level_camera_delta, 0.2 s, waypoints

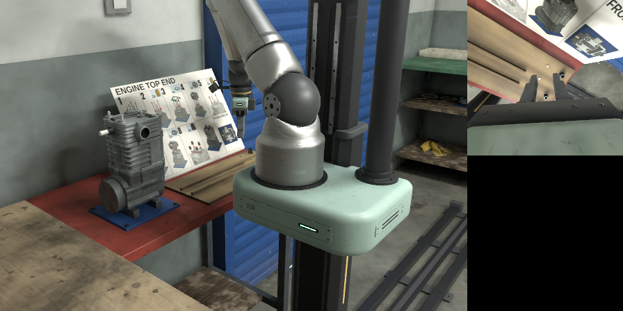R 20 440 1401, 0 100 0, 9 0 100, 28. Base. Camera 1273, 0 35 94, 100 1 0

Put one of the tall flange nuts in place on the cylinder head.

R518518524500482500500 B500500500
